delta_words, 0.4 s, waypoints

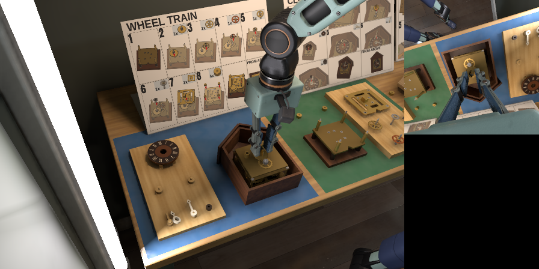R 149 550 507, 1 100 0, -93 1 -38, 21. Camera 1511, 1 72 70, 100 -2 0

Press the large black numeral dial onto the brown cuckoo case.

R left 50 up 34 away 8 tipaway 0 open 40
